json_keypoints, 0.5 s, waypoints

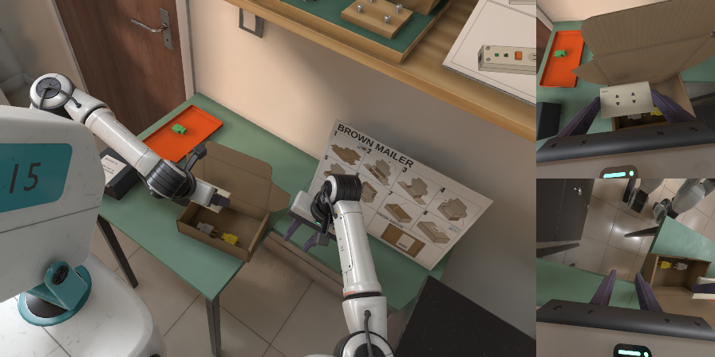R 513 -194 136, -5 20 -98, -22 95 21, 44. L 473 81 134, 51 12 -85, 20 -98 -1, 116. Base. Camera 68 -341 955, 53 31 -79, 60 -80 9
{"right": {"points": [518.1, -217.9, 253.1, 519.8, -224.2, 129.1, 505.4, -163.2, 142.3]}, "left": {"points": [411.2, 66.6, 236.4, 486.4, 14.3, 133.4, 458.7, 147.0, 135.1]}, "base": [0.0, 0.0, 0.000]}

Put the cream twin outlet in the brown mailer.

{"right": {"points": [518.0, -218.1, 253.3, 519.7, -224.2, 129.2, 505.3, -163.3, 142.5]}, "left": {"points": [443.1, -8.6, 172.7, 519.8, -54.6, 71.0, 490.0, 67.4, 71.0]}, "base": [-0.1, 0.0, 0.000]}
